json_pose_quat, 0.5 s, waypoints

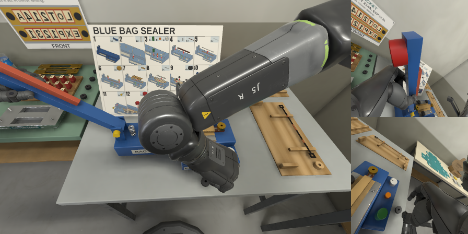R 291 -102 84, 1 0 -100, -23 -97 -1, 19, tips 15 23 124, 16 71 126, 6 44 74, -10 40 66, -22 39 59. L 432 270 243, -3 -99 -17, -100 3 0, 16, tips 14 -25 124, 15 -66 126, 6 -45 62, -10 -43 55, -22 -41 51. Base. Head -4 40. Camera 166 -3 447, 64 -6 -77, -7 -100 2
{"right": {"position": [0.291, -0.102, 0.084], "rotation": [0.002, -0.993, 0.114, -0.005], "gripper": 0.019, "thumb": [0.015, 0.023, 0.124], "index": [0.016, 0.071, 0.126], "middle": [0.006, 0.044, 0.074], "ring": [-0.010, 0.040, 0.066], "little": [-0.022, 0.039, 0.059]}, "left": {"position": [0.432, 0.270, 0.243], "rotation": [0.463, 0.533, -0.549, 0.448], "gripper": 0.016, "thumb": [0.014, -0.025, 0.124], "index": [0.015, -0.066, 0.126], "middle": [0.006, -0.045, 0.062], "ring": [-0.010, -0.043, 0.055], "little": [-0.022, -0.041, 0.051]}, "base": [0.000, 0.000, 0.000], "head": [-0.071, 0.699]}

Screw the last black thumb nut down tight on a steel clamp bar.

{"right": {"position": [0.288, -0.102, 0.042], "rotation": [0.002, -1.000, 0.004, 0.000], "little": [-0.021, 0.039, 0.059]}, "left": {"position": [0.432, 0.269, 0.243], "rotation": [0.463, 0.533, -0.548, 0.448], "gripper": 0.001, "thumb": [0.016, -0.039, 0.120], "index": [0.017, -0.051, 0.122], "little": [-0.021, -0.041, 0.051]}}
